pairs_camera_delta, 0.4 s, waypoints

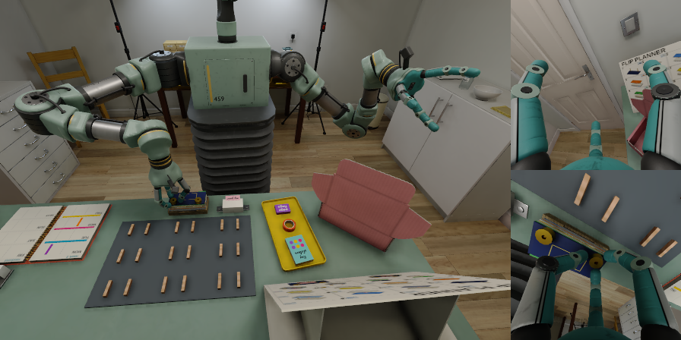R -269 95 765, -1 77 64, -100 4 -6, 29, tips 0 -22 146, 19 11 147, -20 11 146. L 439 -161 561, 29 67 -69, -95 12 -28, 142, tips 0 82 147, 71 -41 147, -71 -41 147. Base. Camera 627, 1 -77 -64

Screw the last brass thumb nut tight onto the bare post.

R: position x=+0 y=+0 z=+1 rotation rx=+0.1 ry=-7.9 rz=-6.5 grip=+1 thumb thumb_x=+0 thumb_y=+0 thumb_z=+0 index index_x=+0 index_y=+0 index_z=+0 middle middle_x=+0 middle_y=+0 middle_z=+0 | base forward=+0 left=+0 turn_left=+0.0
